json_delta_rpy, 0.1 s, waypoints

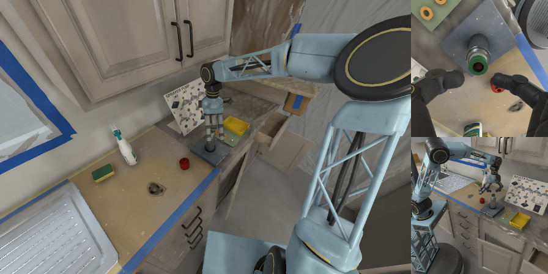R 626 288 1133, -1 1 -100, -95 -30 1, 39, tips 0 -34 158, 30 123 158, 0 29 160, -30 122 160. Base. Head 10 44. Camera 21 217 1640, 71 12 -70, 17 -99 0

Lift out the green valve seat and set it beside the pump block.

{"arm": {"position": {"x": -0.2, "y": 0.0, "z": -0.3}, "rotation": {"roll": -0.1, "pitch": -0.1, "yaw": 0.4}, "thumb": {"thumb_x": 0.0, "thumb_y": 1.9, "thumb_z": -0.7}, "index": {"index_x": 0.0, "index_y": 0.7, "index_z": -0.6}, "middle": {"middle_x": 0.0, "middle_y": 1.2, "middle_z": 1.2}, "ring": {"ring_x": 0.0, "ring_y": 2.8, "ring_z": -2.4}}, "base": {"forward": -0.5, "left": 0.0, "turn_left": 0.0}}
